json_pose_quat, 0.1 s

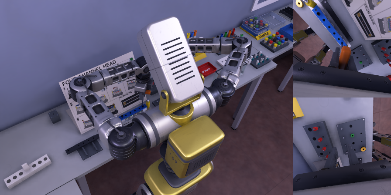R 407 -288 172, 0 0 -100, -100 -3 0, 27. L 352 -49 198, 0 0 -100, 67 -74 0, 15. Base. Camera -383 428 1216, 54 -37 -76, -53 -84 3
{"right": {"position": [0.407, -0.288, 0.172], "rotation": [0.000, 0.719, -0.695, -0.001], "gripper": 0.027}, "left": {"position": [0.352, -0.049, 0.198], "rotation": [0.001, 0.933, 0.361, 0.001], "gripper": 0.015}, "base": [0.000, 0.000, 0.000]}

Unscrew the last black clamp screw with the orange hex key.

{"left": {"position": [0.353, -0.050, 0.199], "rotation": [0.001, 0.993, 0.116, 0.000], "gripper": 0.000}}
